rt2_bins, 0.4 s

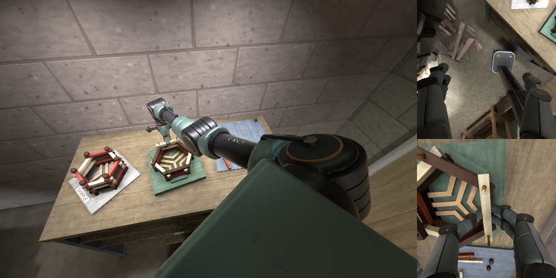R 655 -290 995, 0 0 -100, 90 -43 0, 11, tips 0 -14 146, 12 14 147, -12 14 147. L 380 353 1441, 0 0 -100, 0 -100 0, 126, tips 0 75 145, 12 -74 147, -12 -74 147. Base. Head -45 50. Camera 109 -54 1682, 45 -45 -77, -71 -71 0

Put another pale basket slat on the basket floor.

0 128 128 127 128 128 128 215 128 122 129 128 134 129 128 134 129 128 128 128 128 128 128 0 128 128 128 128 128 128 128 128 128 128 128 128 128 128
